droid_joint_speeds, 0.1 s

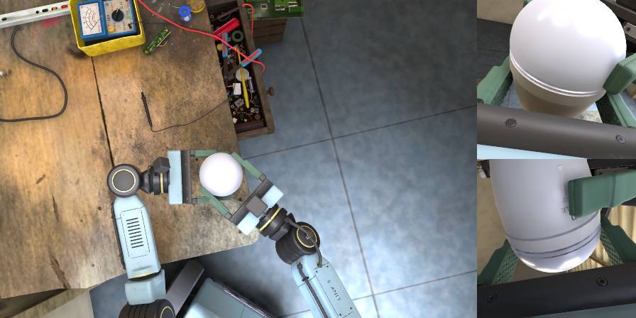R joints 55 -9 -85 47 4 26 49, 480 272 173, 17 98 1, -98 18 -1, 84. L joints 18 -4 43 87 66 -99 97, 483 269 125, 57 -81 -17, -82 -58 2, 84. Torso joints 309. Camera 454 202 1010, 9 7 -99, 53 -85 -1

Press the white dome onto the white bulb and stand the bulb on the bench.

[0.06, 0.05, -0.01, 0.15, 0.01, -0.11, 0.05, 0.32, 0.00, 0.00, 0.00, 0.00, 0.00, 0.00, 0.00, 0.33, 0.000]
